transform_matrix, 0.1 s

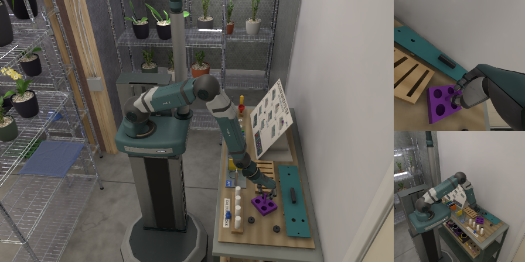R 165 562 89, 1 2 -100, 21 98 2, 12, tips 15 33 125, 21 61 125, 4 59 126. Base. Camera 1126 385 1236, -77 -10 -63, -10 99 -3
matrix: -0.978 0.208 0.006 0.165 0.208 0.978 0.022 0.562 -0.002 0.023 -1.000 0.089; gripper: 0.012; thumb: 0.015 0.033 0.125; index: 0.021 0.061 0.125; middle: 0.004 0.059 0.126
base: 0.000 0.000 0.000

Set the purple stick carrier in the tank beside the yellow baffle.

gripper: 0.004; thumb: 0.015 0.038 0.125; index: 0.021 0.057 0.125; middle: 0.004 0.053 0.126
